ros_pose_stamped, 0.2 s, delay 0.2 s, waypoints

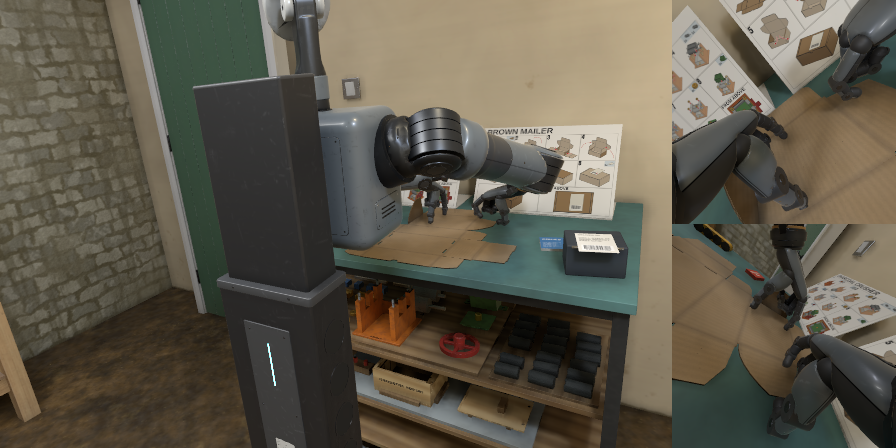R 711 -160 13, 8 16 -98, 39 90 18, 29, tips 17 16 108, 27 77 109, 6 44 75, -13 40 66. L 695 11 26, -1 1 -100, -100 2 1, 54, tips 17 2 124, 28 -94 125, 6 -44 75, -13 -40 67. Base. Camera -665 -506 482, 79 53 -30, 53 -84 -10
right_pose: {position: {x: 0.7108, y: -0.1599, z: 0.0133}, orientation: {x: 0.200, y: 0.976, z: 0.087, w: 0.024}}
right_gripper: {position: 0.0286}
right_thumb: {thumb_x: 0.0173, thumb_y: 0.0155, thumb_z: 0.1080}
right_index: {index_x: 0.0268, index_y: 0.0773, index_z: 0.1091}
right_middle: {middle_x: 0.0056, middle_y: 0.0439, middle_z: 0.0748}
right_ring: {ring_x: -0.0131, ring_y: 0.0403, ring_z: 0.0664}
left_pose: {position: {x: 0.6950, y: 0.0109, z: 0.0257}, orientation: {x: 0.700, y: -0.714, z: -0.006, w: 0.002}}
left_gripper: {position: 0.0544}
left_thumb: {thumb_x: 0.0173, thumb_y: 0.0018, thumb_z: 0.1239}
left_index: {index_x: 0.0279, index_y: -0.0943, index_z: 0.1249}
left_middle: {middle_x: 0.0056, middle_y: -0.0439, middle_z: 0.0749}
left_ring: {ring_x: -0.0131, ring_y: -0.0401, ring_z: 0.0669}
base: {forward: 0.0000, left: 0.0000, turn_left: 0.000}

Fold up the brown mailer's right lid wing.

right_pose: {position: {x: 0.7117, y: -0.1602, z: 0.0131}, orientation: {x: 0.199, y: 0.976, z: 0.088, w: 0.022}}
right_gripper: {position: 0.0287}
right_thumb: {thumb_x: 0.0175, thumb_y: 0.0152, thumb_z: 0.1075}
right_index: {index_x: 0.0265, index_y: 0.0773, index_z: 0.1085}
right_middle: {middle_x: 0.0056, middle_y: 0.0440, middle_z: 0.0746}
right_ring: {ring_x: -0.0131, ring_y: 0.0403, ring_z: 0.0665}
left_pose: {position: {x: 0.6952, y: 0.0110, z: 0.0034}, orientation: {x: 0.700, y: -0.714, z: -0.006, w: 0.002}}
left_gripper: {position: 0.0550}
left_thumb: {thumb_x: 0.0172, thumb_y: 0.0018, thumb_z: 0.1238}
left_index: {index_x: 0.0285, index_y: -0.0944, index_z: 0.1249}
left_middle: {middle_x: 0.0056, middle_y: -0.0439, middle_z: 0.0752}
left_ring: {ring_x: -0.0131, ring_y: -0.0398, ring_z: 0.0671}
base: {forward: 0.0000, left: 0.0000, turn_left: 0.001}
